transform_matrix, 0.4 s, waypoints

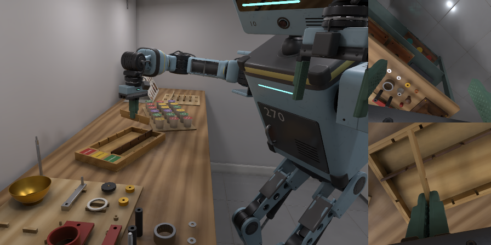R 541 -366 118, 1 0 -100, 88 47 1, 3. L 385 311 327, 0 0 -100, 0 100 0, 110. Base. Camera 813 594 421, -44 -84 -31, -89 45 5
right matrix: -0.471 0.882 0.008 0.541 0.882 0.471 0.004 -0.366 0.000 0.009 -1.000 0.118; gripper: 0.003
left matrix: -1.000 -0.001 0.000 0.385 -0.001 1.000 0.001 0.311 0.000 0.001 -1.000 0.327; gripper: 0.110
base: 0.000 0.000 0.000

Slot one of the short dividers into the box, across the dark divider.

right matrix: -0.625 0.781 0.010 0.636 0.781 0.625 0.008 -0.277 0.000 0.013 -1.000 0.117; gripper: 0.000
left matrix: -1.000 0.000 0.000 0.385 0.000 1.000 0.000 0.311 0.000 0.000 -1.000 0.327
